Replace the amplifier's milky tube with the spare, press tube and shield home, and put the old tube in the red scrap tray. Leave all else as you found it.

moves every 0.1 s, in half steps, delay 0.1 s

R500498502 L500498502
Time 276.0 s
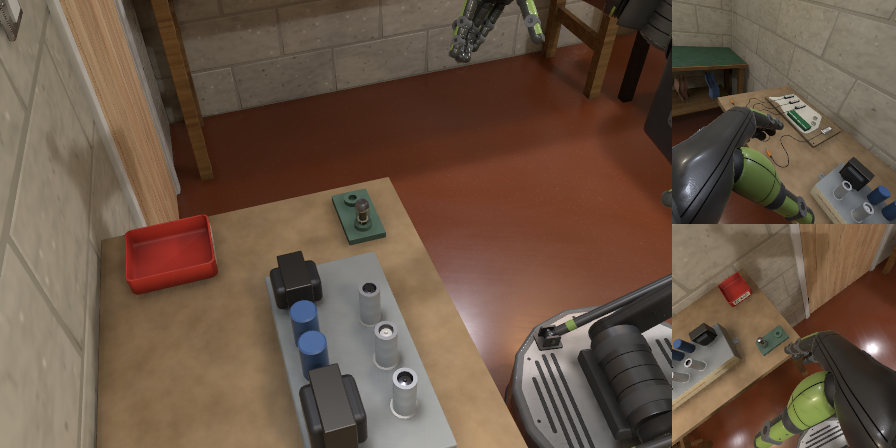C544 R546600439487567427424541550096t515488623i521606624m504606625r487607622l472604602e567597526 L568592337423564501508508599096t515512623i521394624m504394625r487393622l472396602e638595302

B503504503
B510513512
B520526523
B527537531
B532543536
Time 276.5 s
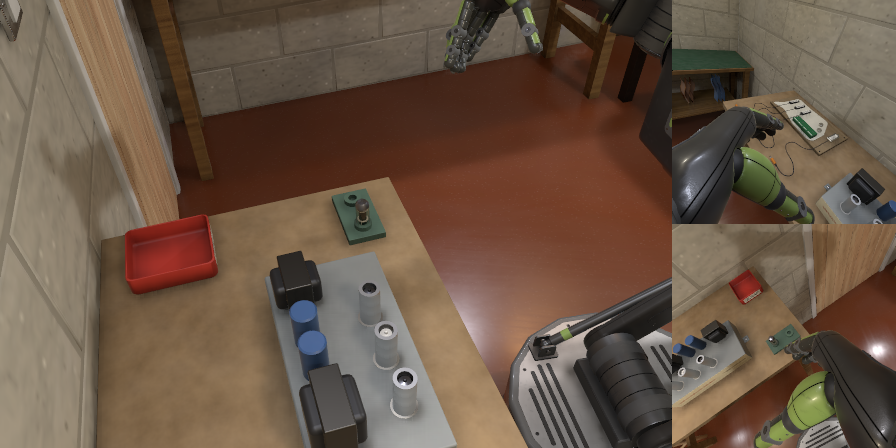C544 R542599428491566426421541547096t515488623i521606624m504606625r487607622l472604602e560597517 L569591327423563497503509600096t515512623i521394624m504394625r487393622l472396602e639595296

B532544538
B529540535
B523532527
B515520517
hold
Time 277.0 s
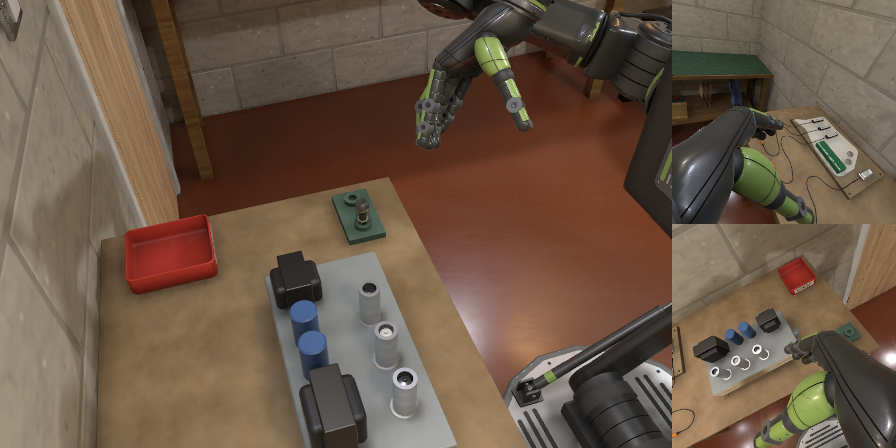C544 R530600389500567426417541537096t515488623i521606624m504606625r487607622l472604602e538597482 L569593292424564489491507599096t515512623i521394624m504394625r487393622l472396602e644595272

hold
hold
hold
hold
hold
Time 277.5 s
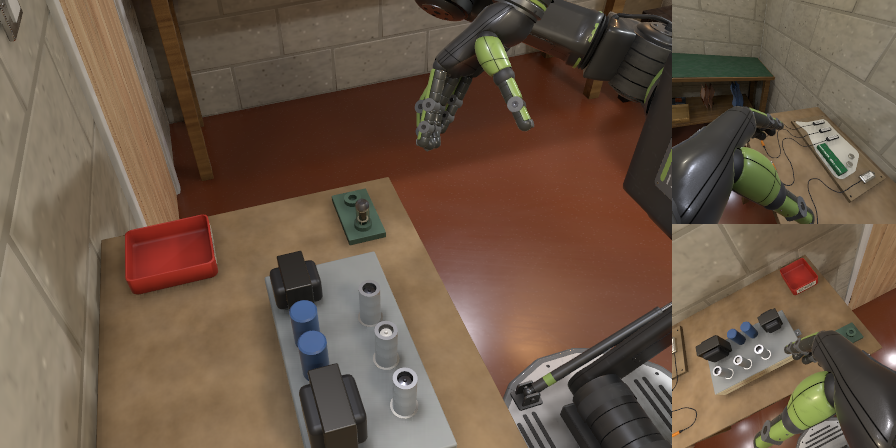C544 R530600390500567426416541536096t515488623i521606624m504606625r487607622l472604602e536597479 L570592293424564488491508599096t515512623i521394624m504394625r487393622l472396602e645595270

hold
hold
hold
hold
Ri501500500r500487501l500497502
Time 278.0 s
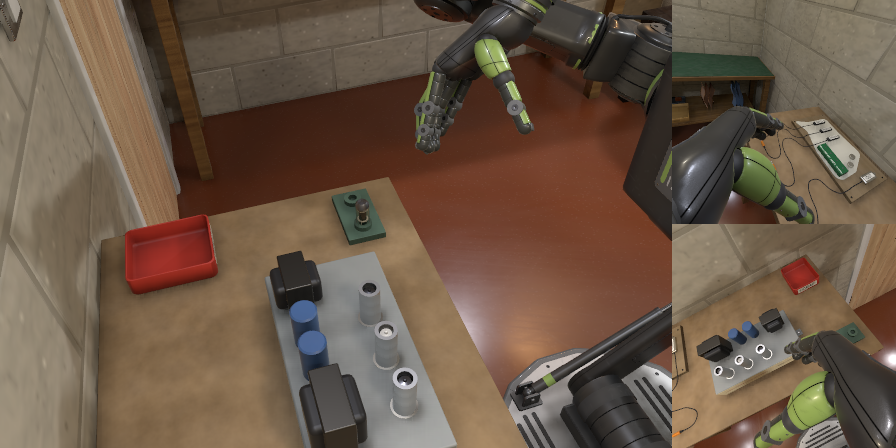C544 R530600389500567426416541537096t515488623i521606624m504606625r487607622l472604602e536597478 L569592293424564488491508599096t515512623i521394624m504394625r487393622l472396602e645595270

Ri502500500m501500500r500460494l502476507
Ri502500500m502500500r502439468l506444494
Rr503450451l507440465
Rr502476457l504463454
Rl501492468
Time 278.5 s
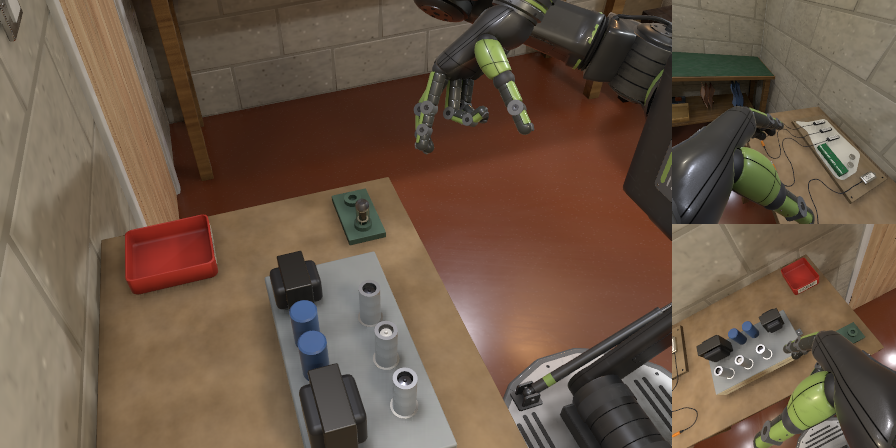C544 R530600389500567426416541537096t515488623i523606624m506606625r490541582l478540584e536597478 L569592293424564488491508599096t515512623i521394624m504394625r487393622l472396602e645595270

Rr500500494l500501486
Rt500502501i500497501m500498500r500501495l501501494
R498504494502504502500t500512501i500485501m500488500
R495510484504512504500t500511501e501478480
R494516472508520505500t500513500i501489500m500488500e502462468
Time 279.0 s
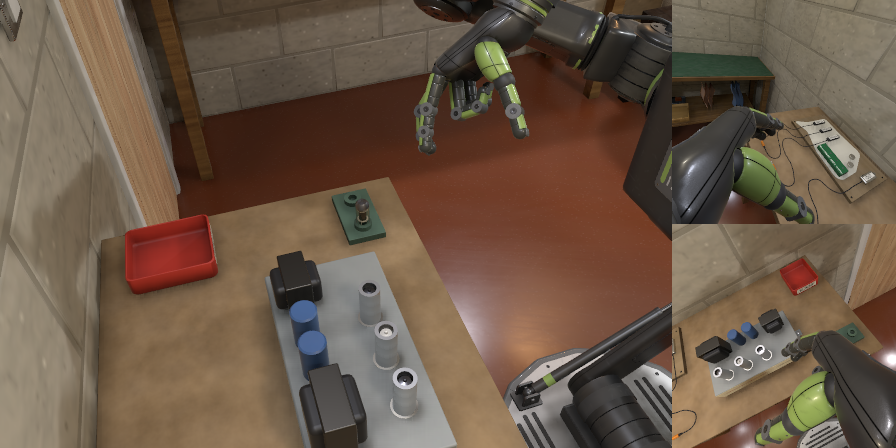C544 R530600388498568427417540539087t515495624i523595626m506599625r490540567l479539559e536597478 L569592293424564488491508599096t515512623i521394624m504394625r487393622l472396602e645595270

R491522465511526509500t500512500i501490500m500488500e505452454
R489526459513528511500t500513500i500489500m500488500e506448441
R487526457513530511500t500507500i500490500m500488500e509448431
R487526457513532511500t500505500i500495500m501495500e515446425
R487528457515530511500t500504500i500497500m501495500e520450418
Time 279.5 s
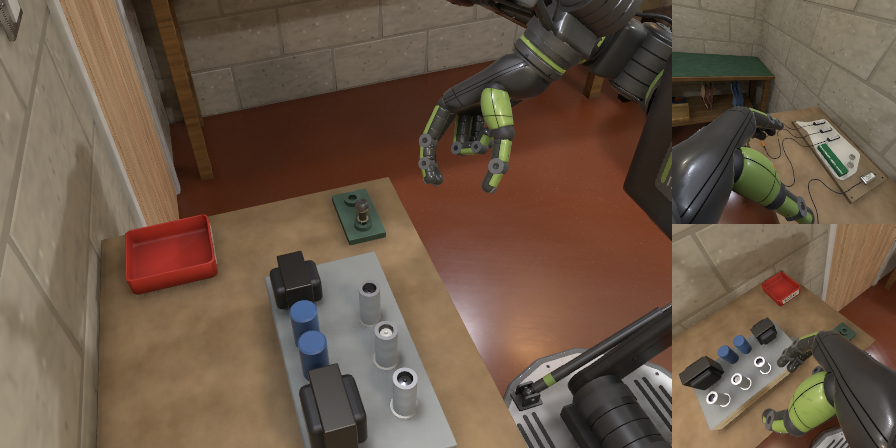C544 R525607378475574438427528562054t515511624i524579626m506580625r490540567l479539559e537584464 L569592292424564488491508599096t515512623i521394624m504394625r487393622l472396602e645595270

R487528457513530511500e524456414
R487528457513530509500t500501500m500499500e527462410
R487528459513530509500t500507499i500496499m499496499r500500498l500500499e531468407
R485528461513532511500t500501500i500499500m500499500r500500499l500500501e535476405
R485526465513532511500t500501500i500501500m500501500l500500501e533490405
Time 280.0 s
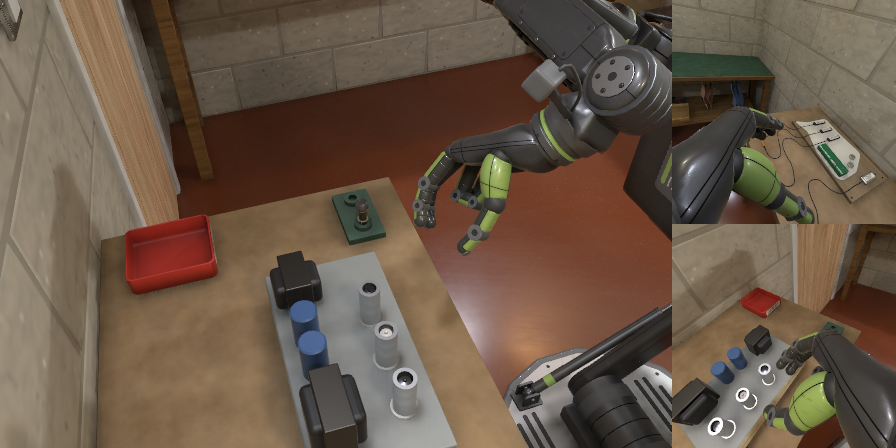C544 R521616366453578458446512584043t515517624i524575625m506576625r490540566l479539559e543573441 L569592292424564488491508599096t515512623i521394624m504394625r487393622l472396602e645595270

R486524467513530511500m500502500
R479530465511522509500m500501500e508534421
R473538466506514506500e493552436
R472538472502508502500e487554455
R475530482e486548473
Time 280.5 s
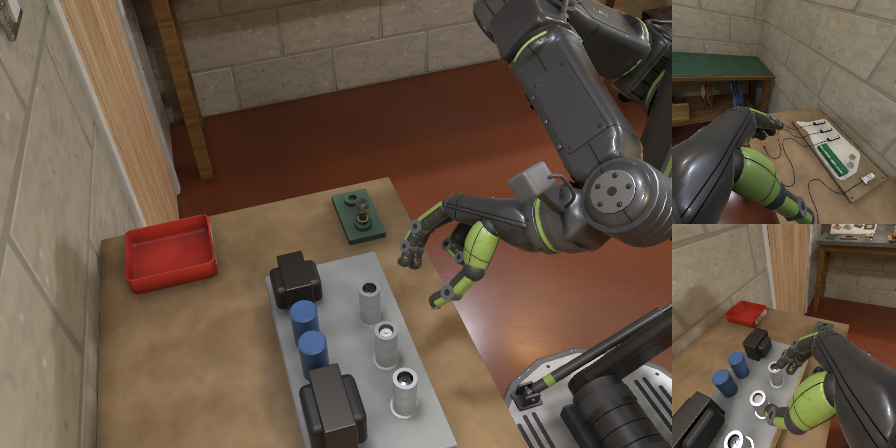C544 R514625357440577478465500594046t515517624i524577625m506578625r490540566l479539560e547578419 L569592292424564488491508599096t515512623i521394624m504394625r487393622l472396602e645595270

R483518491e489532487
hold
R500498502500500502500
hold
Rt500502500i500498500m500498500
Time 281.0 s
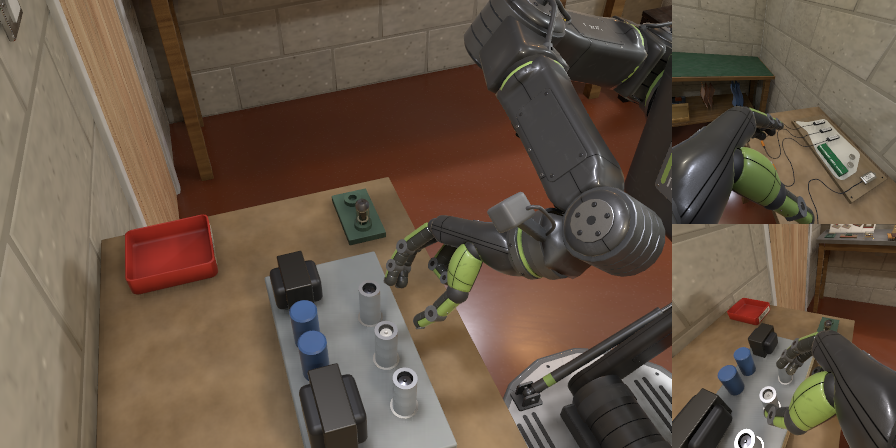C544 R511628355439577478466500594046t515517624i524577625m506578625r490540566l479539560e545585415 L569592293424564488491508599096t515512623i521394624m504394625r487393622l472396602e645595270

R496510502t500506500i500497500l500500499
R486528503t500501500i500499500m500499500l501500500e488526497
R480542501t500507499i500496499m500496499e480544497
R476548500t499500500i500499500m500499500e482546495
R480546499t500506500i500497500m500497500e486542495
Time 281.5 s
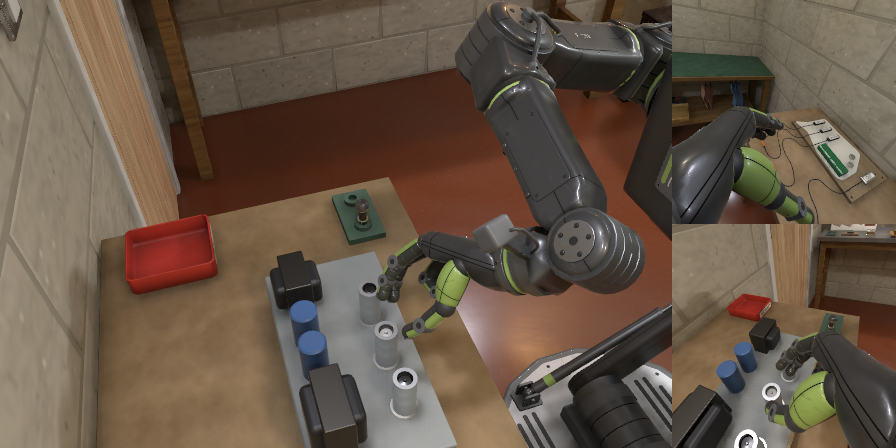C544 R507635355440577478466500594037t515522624i524574625m506574625r490540566l479539560e543590415 L569592292424564488491508599096t515512623i521394624m504394625r487393622l472396602e645595270

R488538501t500498501i500500501m500500501e488540495
R494532500e492532497
R496528502e494526496
R498518502
hold
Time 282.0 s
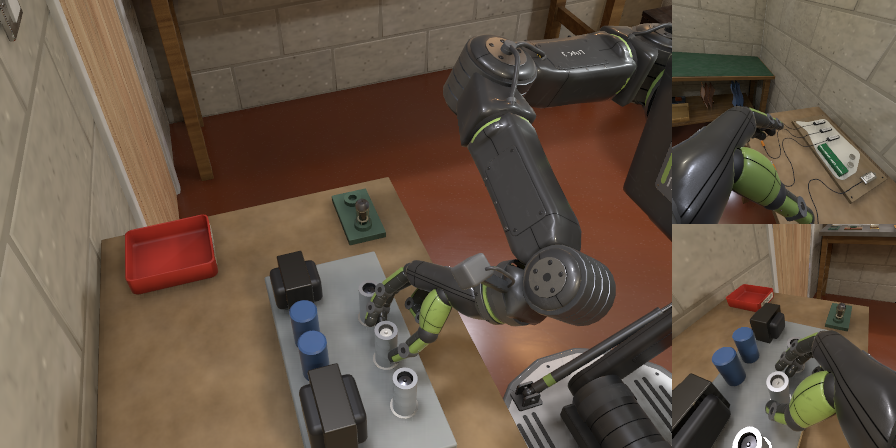C544 R504645354440577478466500594038t515521625i524573626m506574626r490540566l479539560e539599414 L569592292424564488491508599096t515512623i521394624m504394625r487393622l472396602e645595270

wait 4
R502496504
hold
hold
R500496504t500504500i500496500m500497500
Rt500506500i500493500m500494500
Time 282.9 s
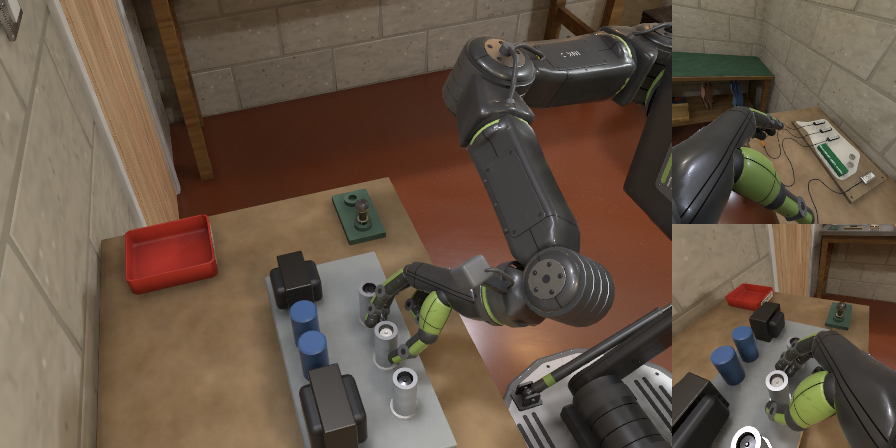C544 R504645355439577478466500594038t515521625i524573626m506574626r490540566l479539560e539600415 L569592292424564488491508599096t515512623i521394624m504394625r487393622l472396602e645595270

Rt500506500i500493500
R502498502t500501500i500493500m500494500
Ri500493499m500494499
Ri500493499m500494499
Ri500494500m500495500
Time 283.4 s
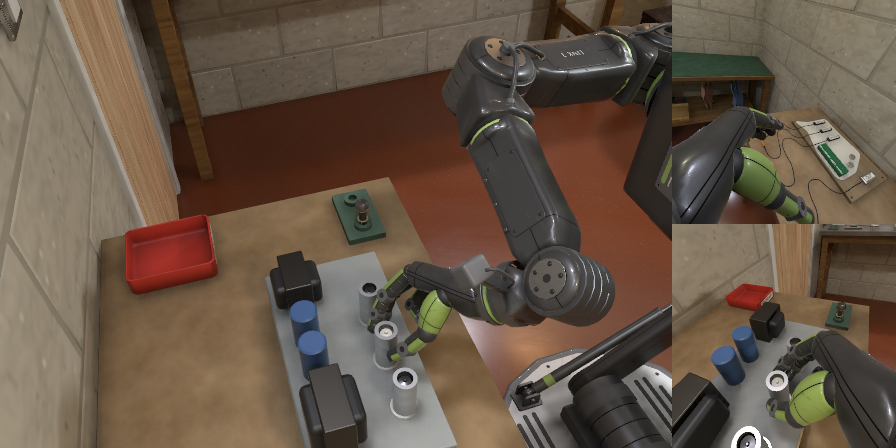C544 R504645355439577478466500594025t515524625i524563626m506565625r490540566l479539560e539600415 L569592292424564488491508599096t515512623i521394624m504394625r487393622l472396602e645595270

Ri499500500m500496500
Rm500496500
Rt500506499i500496499m500499500
Rt501515497i499491498m500496498r500501498l500500498
Rt501520495i499489497m499493497r500500497l500500497
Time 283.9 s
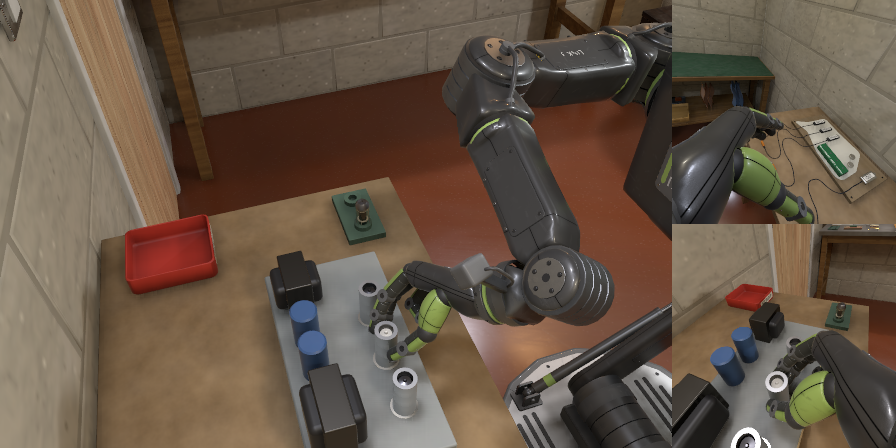C544 R504645355439577478466500594022t515524625i523561626m506561626r490540566l479539560e539600415 L569592292424564488491508599096t515512623i521394624m504394625r487393622l472396602e645595270

hold
Rt502520494i498488496m499491496r500500497l501501497
Rr500500497
Rl501501498
Rt503520494i497487496m500491496r500500497l500500498
Rt503521494l500500498
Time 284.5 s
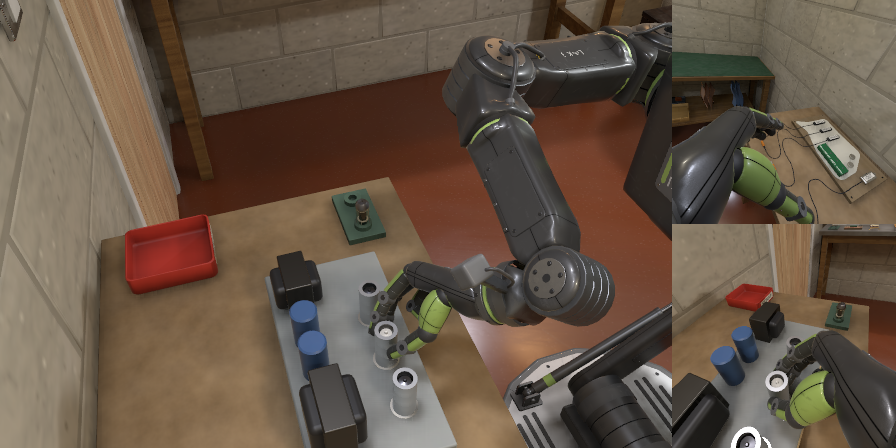C544 R504645355439577478466500594019t514526624i524560626m506560625r490540560l479540554e539600415 L569592292424564488491508599096t515512623i521394624m504394625r487393622l472396602e645595270

Rr500501497l500500498
Rt503522494i498487495l500501498
Ri498486495m500490496
R500492502t503523493r500501499l500501499
R500484502l500501499
R500466502t504525492i497485494m499490495r500501499
R502452504r499501499
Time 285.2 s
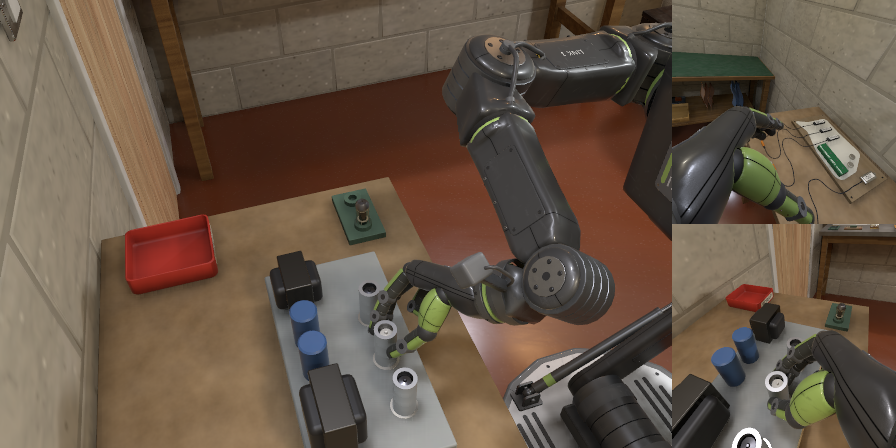C544 R504644355439577478466500594019t514526625i524559626m507560625r490541557l478541551e539599415 L569592292424564488491508599096t515512623i521394624m504394625r487393622l472396602e645595270

R500434506r499501499
R499420508
R491434535500500498500
R483464571502500496500e485466565
R473486598502500496500e484456587
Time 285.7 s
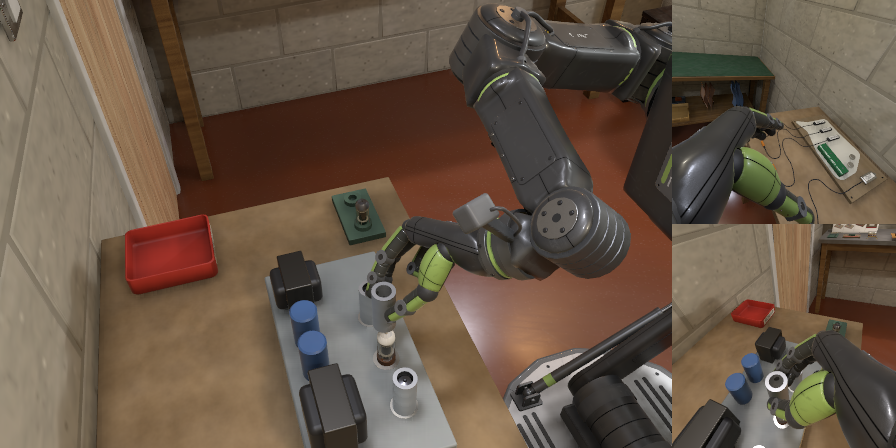C544 R504627358440577478466500594019t515526625i524559626m506559625r490542556l478542551e541590419 L569592292424564488491508599096t515512623i521394624m504394625r487393622l472396602e645595270

R472494606502500496500e497444594
R473506600502500494500e508444586
R477518592502500494500e512456575
R485542567502500496500e500488550
R494568534
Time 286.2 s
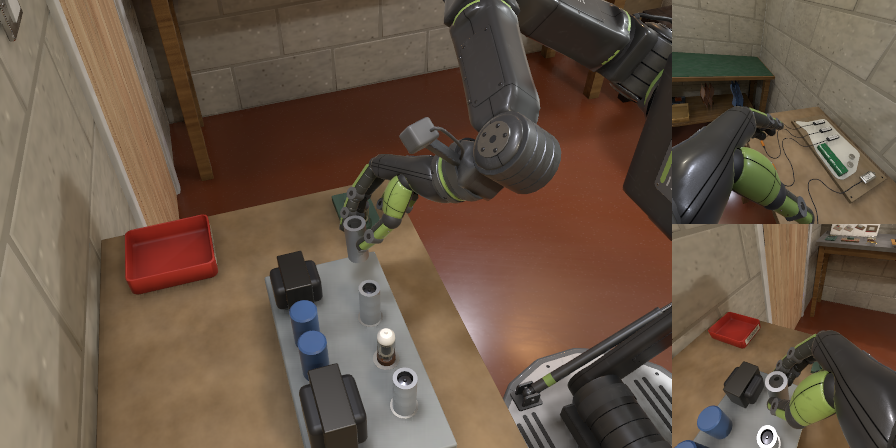C544 R496628384443580479466500594019t515526625i524559626m506559625r490542556l478542551e540577443 L569592293424564488491508599096t515512623i521394624m504394625r487393622l472396602e645595270

R499570512
R500556502
R500536502
R502522502
R502512502
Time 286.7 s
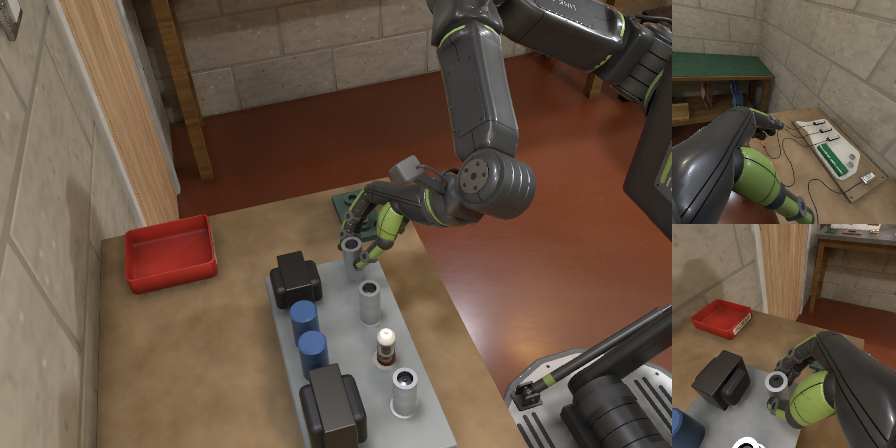C544 R495644388444580479466500594019t515526625i524559626m506559625r490542556l478542551e537583444 L569592292424564488491508599096t515512623i521394624m504394625r487393622l472396602e645595270

hold
hold
hold
Rt503517496i498490497m500494498
Rt501504499i499498499m500499499
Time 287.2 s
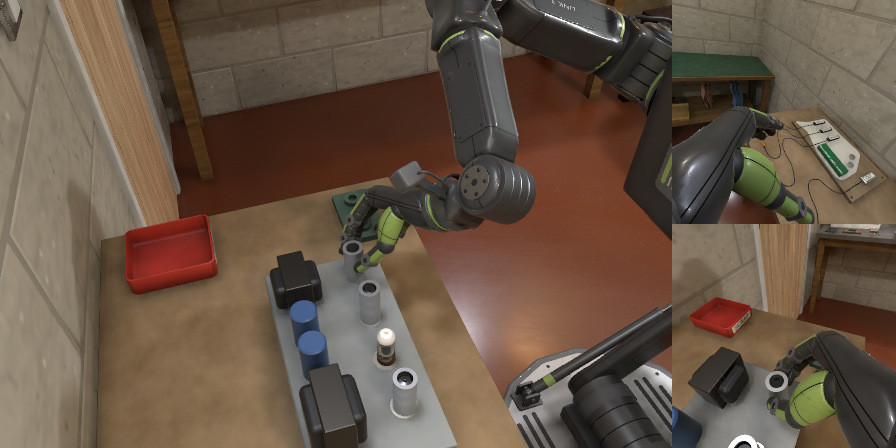C544 R496645388444580479466500594019t515526625i524559626m506559625r490542556l478542551e536584444 L569592293424564488491508599096t515512623i521394624m504394625r487393622l472396602e645595270

Rt500498500i500501500m500502500
Rt499496500i500503500m500504500
Rt500494499i500508499m500508500r500500501l500500501 L500498502
Rt500492499i500515499m500511500r500500503l500498504
Rt500498500i500511500r500499504l500499503
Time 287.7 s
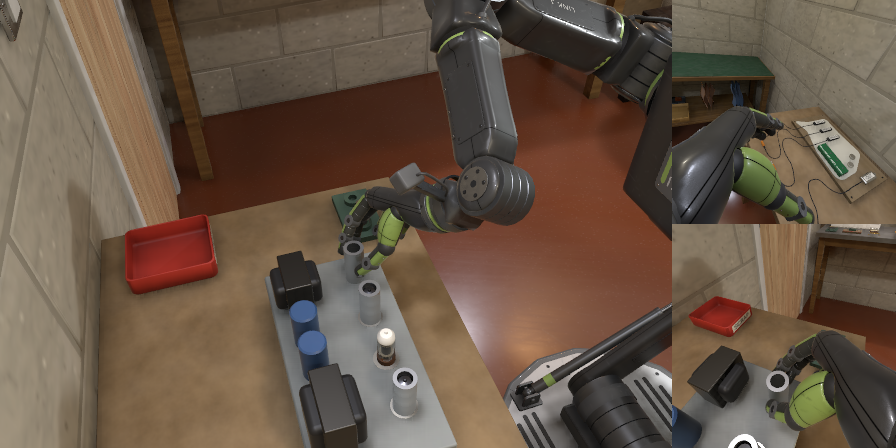C544 R496645388444580479466500594027t515521625i524563626m506564625r490542556l478542551e536584444 L569592292424564488491508599096t515512623i521394624m504394625r487393622l472396602e645595270

Rt500502500i500505500r500498507l501498505
R502492504r500500504l500500503
R506474504r500500503l500500503
R510454501i500499500r500500502l501500502
R518436493r500499503
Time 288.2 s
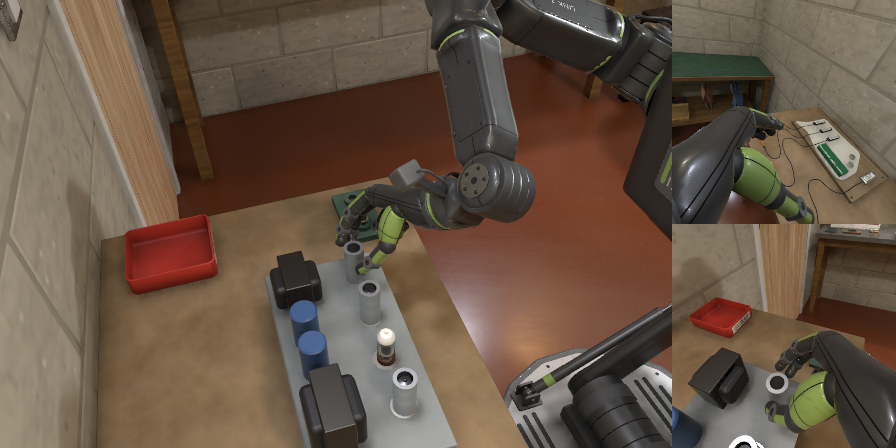C544 R496643388444580479466500594037t515520624i524573625m506572625r490541563l478540557e537583444 L569592292424564488491508599096t515512623i521394624m504394625r487393622l472396602e645595270

R524434474500500502500r500500502
R530458438498500504500r500500501l500500501
R533484407498500504500l500499501
R534498395498500504500
R529504400498500506500e513538405
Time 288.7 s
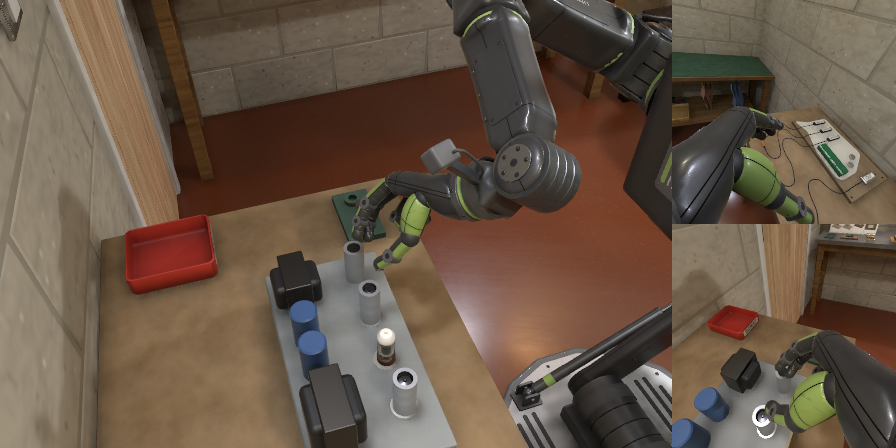C544 R502631375443579479466500594037t515521624i524572625m506572625r490541566l478539559e541578433 L570592292424564488491508599096t515512623i521394624m504394625r487393622l472396602e645595270

R520518418496500506500e500562422
R510536441e492572444
R496548468e486572467
R489552489e483566485
R492546499e487546493
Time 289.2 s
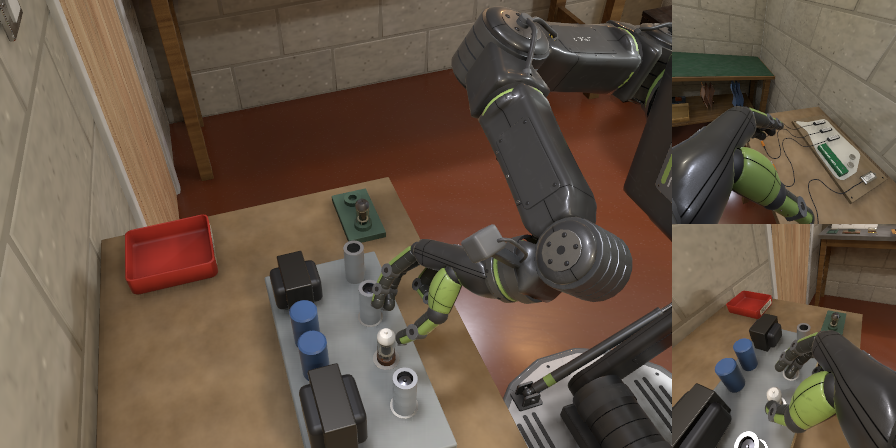C544 R506638355440577478466500594037t515521624i524572625m506572625r490541566l478539559e541593415 L569592292424564488491508599096t515512623i521394624m504394625r487393622l472396602e645595270

R498530502
R500514502
hold
hold
Rt500502500i500497500m500498500
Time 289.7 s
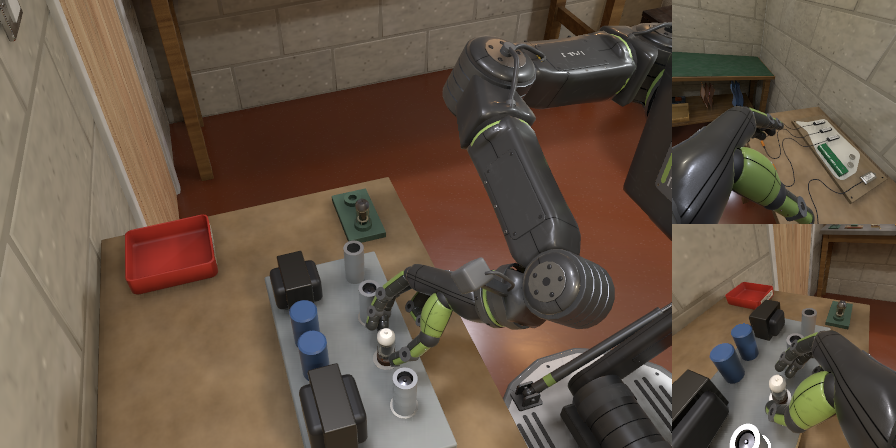C544 R505646354440577478466500594037t515521624i524572625m506572625r490541566l478539559e539600414 L569592292424564488491508599096t515512623i521394624m504394625r487393622l472396602e645595270

Rt500504500i500495500m500496500
Ri500494500
Rt499504500i500494500m500496500
Rt499503500i500494500m500496500
Rt500503501i500494500m500496501
Rt500503500i500494499m500496500
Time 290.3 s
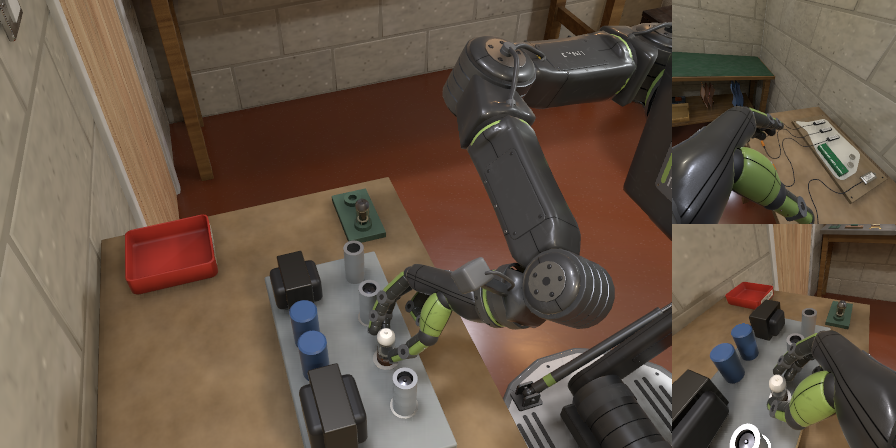C544 R504646354440577478466500594025t515526624i524564626m506567625r490541566l478539559e539600414 L569592292424564488491508599096t515512623i521394624m504394625r487393622l472396602e645595270

Rt500504500i500494500m500495500
Rt500505500i499499500m500495500
Rt500501500i499500500m500495500
Rm500495500
Rt501508498i499494499m500497499
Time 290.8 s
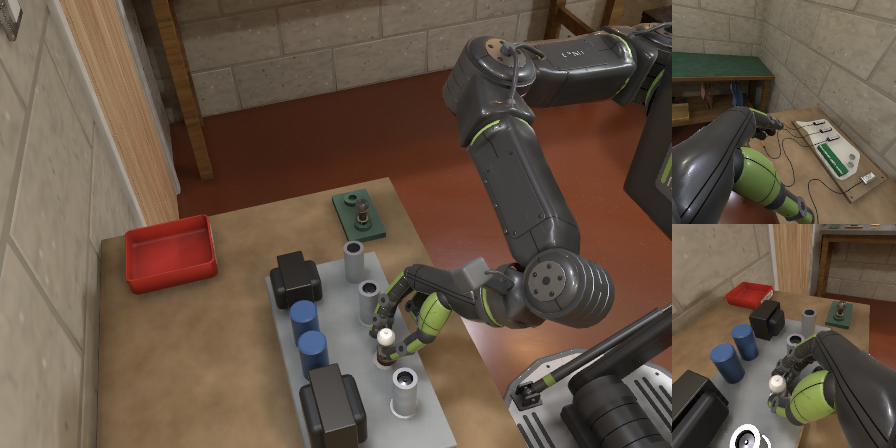C544 R504646354440577478466500594017t515528625i524560626m506560626r490541566l478539559e539600414 L569592292424564488491508599096t515512623i521394624m504394625r487393622l472396602e645595270

R502498502t502518495i499490497m500494497r500500498l501501498
Rt502526491i498486495m499490494r500500497
Rt502526491m499489494l501501497
Ri497486495r500500497
R502492504r500500497l500500498
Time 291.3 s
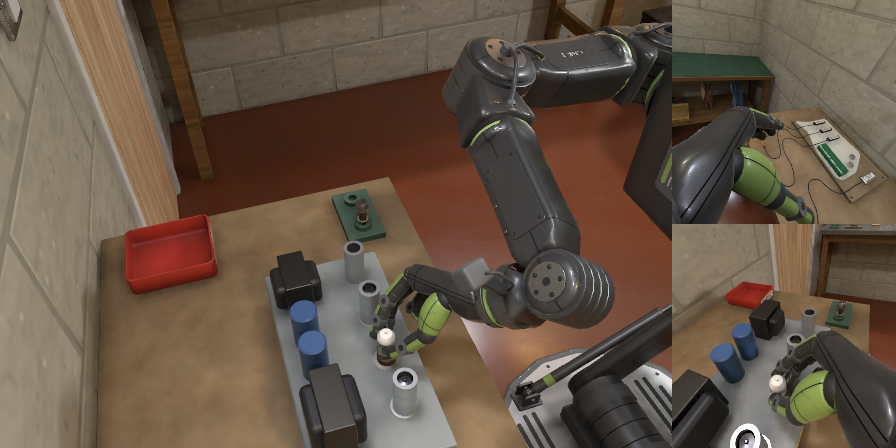C544 R504646354440577478466500594013t515531624i524559626m506559625r490541563l479540557e539600414 L569592292424564488491508599096t515512623i521394624m504394625r487393622l472396602e645595270

R502484504l500500498
R502466502t503525491r500500497l500500498
R502450502
R500434504r500501497l500501498
R494416506
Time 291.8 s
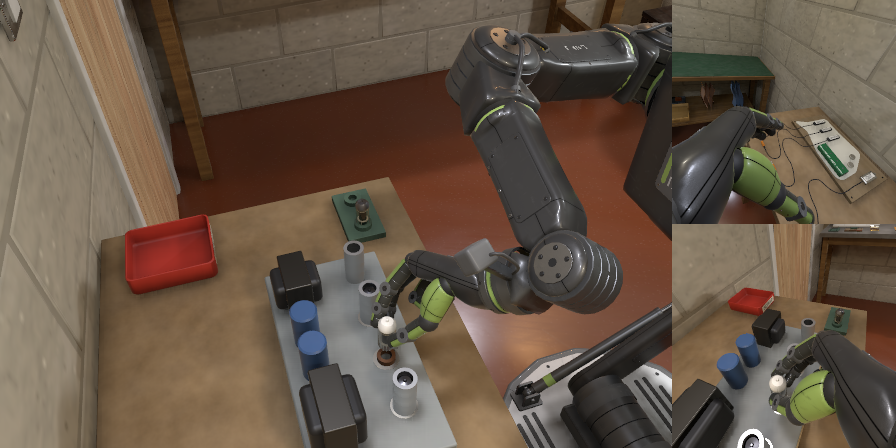C544 R505638354440577478466500594013t514531624i524558626m506559625r490541559l479540554e540597415 L569592292424564488491508599096t515512623i521394624m504394625r487393622l472396602e645595270

R474422522
R447446542500498500500r500501498l500501498
R426470558
R416488564500498500500e486482555
R416498564
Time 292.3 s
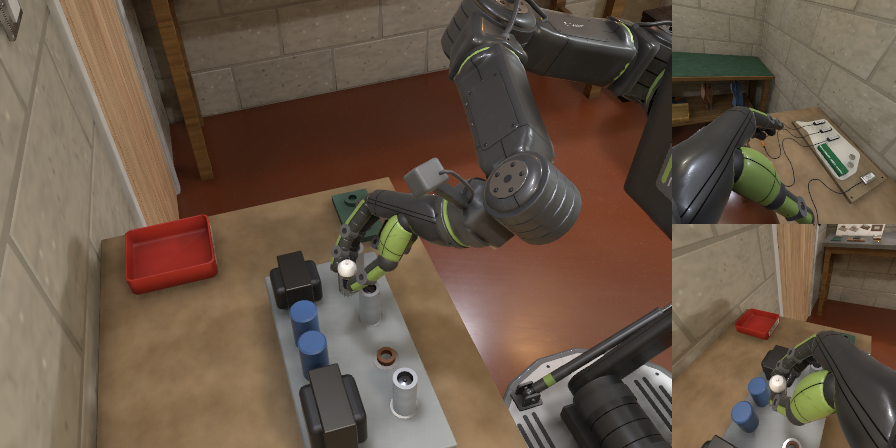C544 R492624364440577477465500594013t514531624i524558626m506559625r490542556l478542551e539588423 L569592292424564488491508599096t515512623i521394624m504394625r487393622l472396602e645595270

R418498562500498500500
R418498562502496498500
R416498564
R416498564500498500500
R416498564500498500500
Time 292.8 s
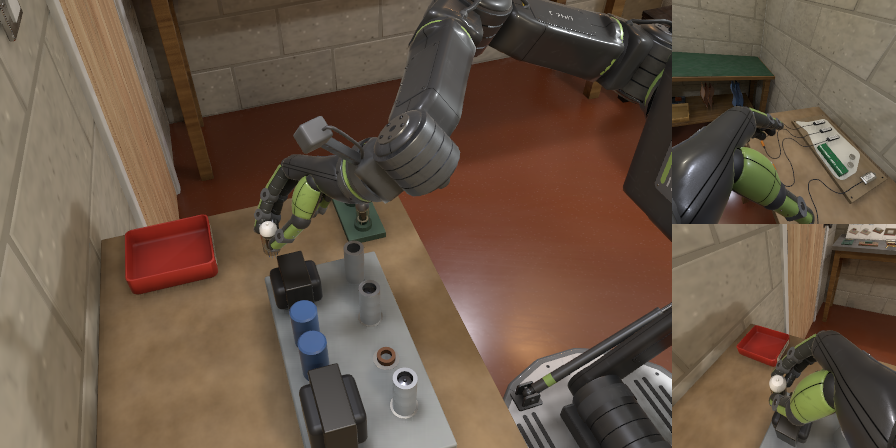C544 R469624381442578477463500593013t514531624i524558626m506559625r490542556l478542551e535588437 L569592292424564488491508599096t515512623i521394624m504394625r487393622l472396602e645595270

R416498564500498500500
R418498564500498500500
R418498564500498500500
R416498564500498500500
R420508562500498500500
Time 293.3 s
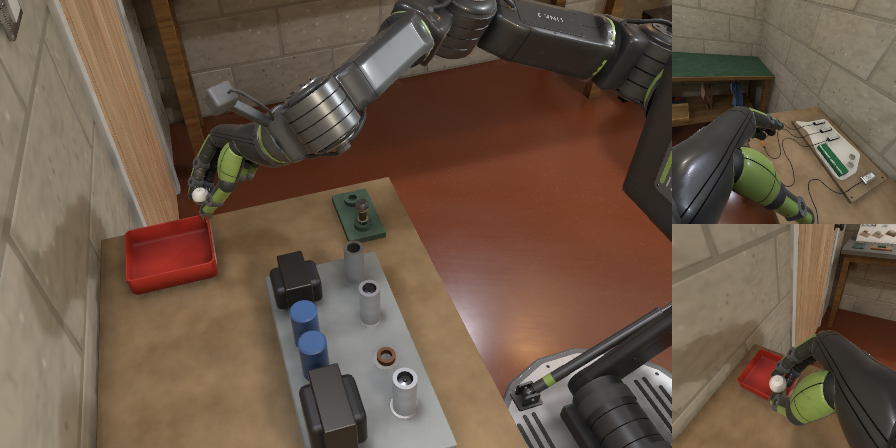C544 R446624398444579476461500592013t514531624i524558626m506559625r490542556l478542551e533592444 L569592292424564488491508599096t515512623i521394624m504394625r487393622l472396602e645595270

R424520558500498500500
R441544544500498500500
R464564529
R483578515
R496580506
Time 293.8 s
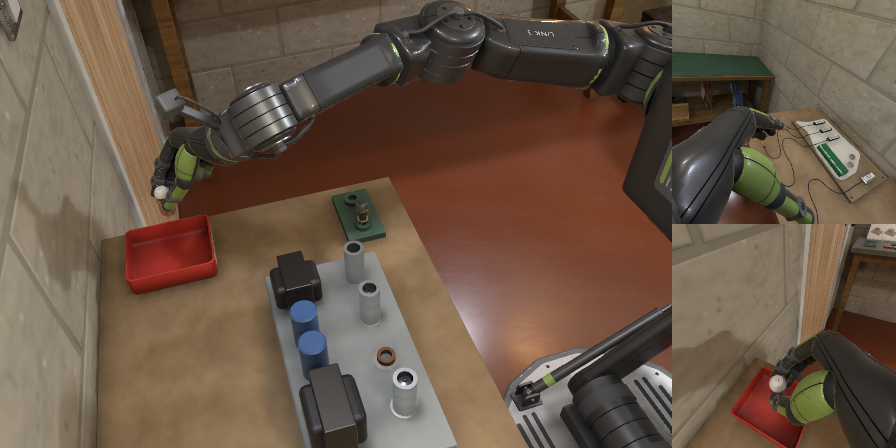C544 R431635410445580475459500591013t514531624i524558626m506559625r490542556l478542551e530601443 L569592292424564488491508599096t515512623i521394624m504394625r487393622l472396602e645595270

R502570502
R502550500
R502528502
R502510502
hold
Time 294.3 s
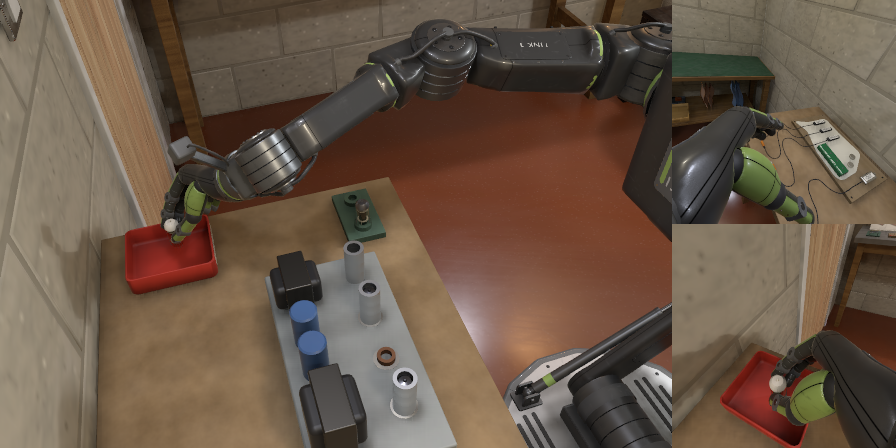C544 R430650410444579475459500591013t514531624i524558626m506559625r490542556l478542551e529609445 L569592292424564488491508599096t515512623i521394624m504394625r487393622l472396602e645595270

hold
Rt504525491i497485494m500490496r500501500
R502500502
R502506502
R502510502
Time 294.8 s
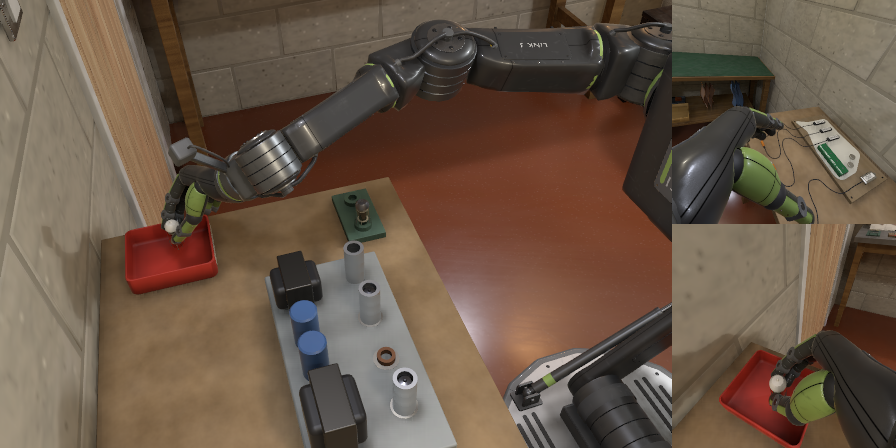C544 R430650410444579475459500591013t515531624i524558626m506559625r490543556l478542551e529609445 L569592292424564488491508599096t515512623i521394624m504394625r487393622l472396602e645595270

R502510504
R502508504
R502508502
R502508502
R500508502
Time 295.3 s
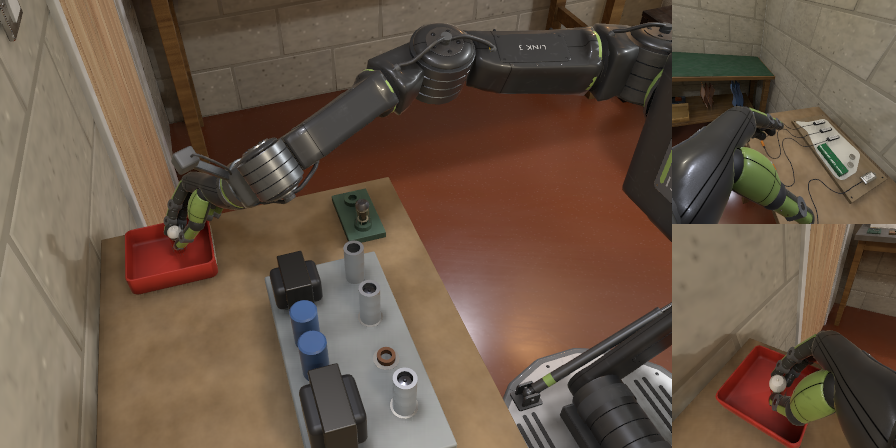C544 R430653410444579475459500591013t515531624i524558626m506559625r490543556l478542551e528610445 L569592292424564488491508599096t515512623i521394624m504394625r487393622l472396602e645595270

R500510502
R502510502
R502508502
R502508504
R502510502
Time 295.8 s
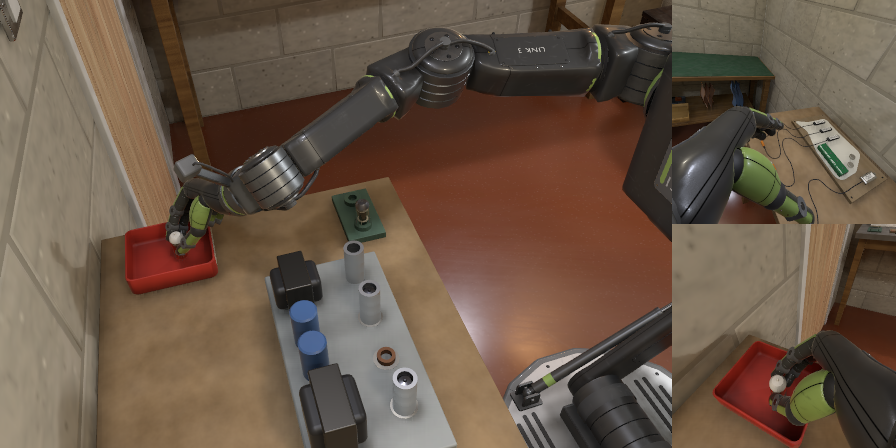C544 R430656410444579476459500591013t515531624i524558626m506559625r490543556l478542551e528612445 L569592292424564488491508599096t515512623i521394624m504394625r487393622l472396602e645595270

R502510502
R500508502
R500508502
R502510502
R502498502
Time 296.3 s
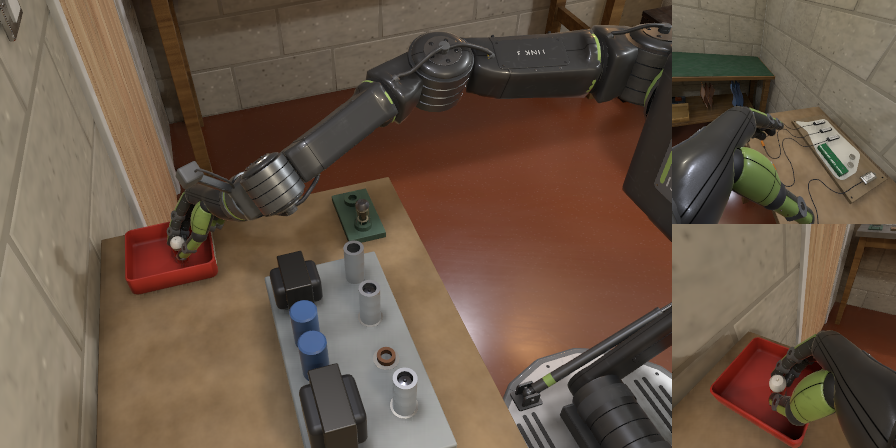C544 R430659410444579475459500591013t515531624i524558626m506559625r490543556l478542551e528613444 L569592292424564488491508599096t515512623i521394624m504394625r487393622l472396602e645595270

hold
R500498502
hold
hold
hold
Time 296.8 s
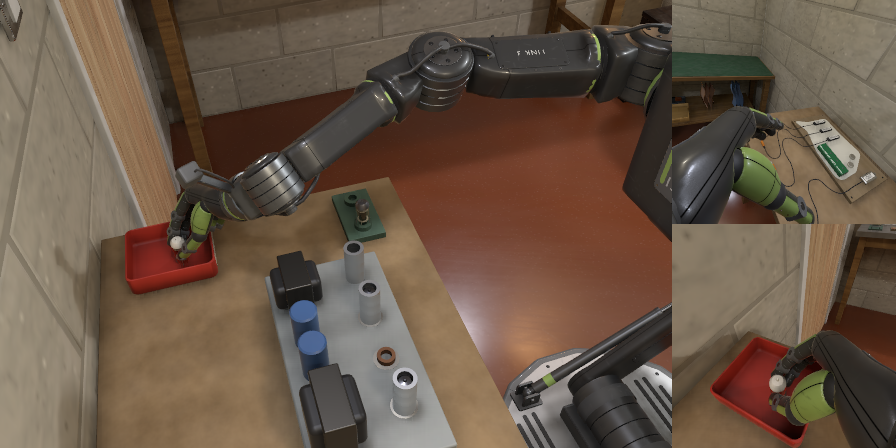C544 R430659410444579475459500591013t515531624i524558626m506559625r490543556l478542551e528613444 L569592292424564488491508599096t515512623i521394624m504394625r487393622l472396602e645595270

Rt502518495i498489496m500493497
Rt501505499i499497499m500498499
Rt500499500i500501500m500501500
Rt500497500i500504500m500504500
R502498502t500495500i500506500m500506500
Rt500484499i500517499m500518500r500498503l500499501
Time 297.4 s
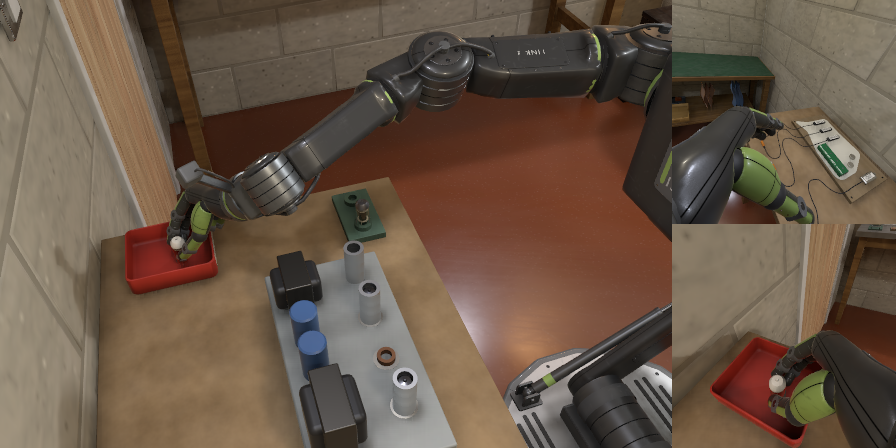C544 R430658410444579475459500591018t515528625i525561626m506561625r490543556l478542551e528613444 L569592292424564488491508599096t515512623i521394624m504394625r487393622l472396602e645595270

Rt500489499i499515499m500514500r500498506l501498505
Rt500494500r500499504l500498504
Ri499502500r500500502l501499506
Rt500501500r500500502
R502494502l501500504
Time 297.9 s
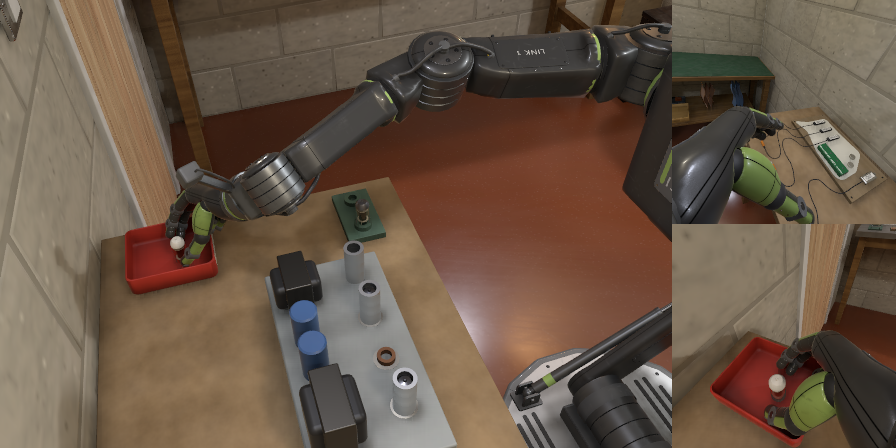C544 R430658410444579475459500591046t515516624i524577625m506576625r490541561l478540556e528613444 L569592292424564488491508599096t515512623i521394624m504394625r487393622l472396602e645595270

R502478502r500500502l500500502
R500456502r500500502
R502430504r500500502
R510412505r500500502
R531412510
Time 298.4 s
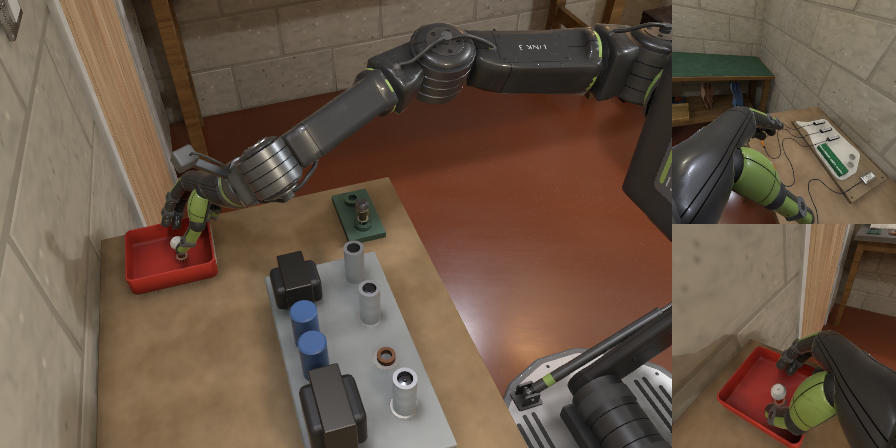C544 R430650410444579475459500591044t515517624i524576625m506577625r490541564l478539559e529609445 L569592292424564488491508599096t515512623i521394624m504394625r487393622l472396602e645595270

R555426514r500499501
R582452518498500500500
R600478523
R608494524498500502500
R608500524
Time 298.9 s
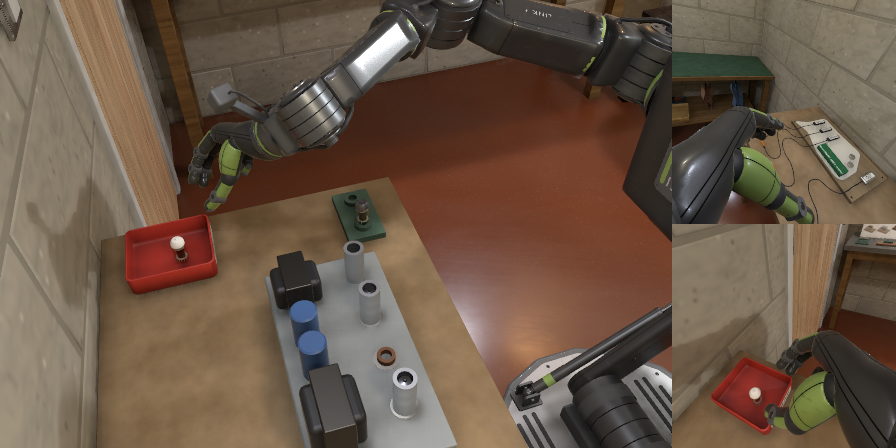C544 R447634413444579475459500591044t515517624i524576625m506577625r490540566l479539559e532596462 L569592292424564488491508599096t515512623i521394624m504394625r487393622l472396602e645595270

R608500524
R608500524
R610500522500500500500
R610500522
R610500522498500500500e521486537
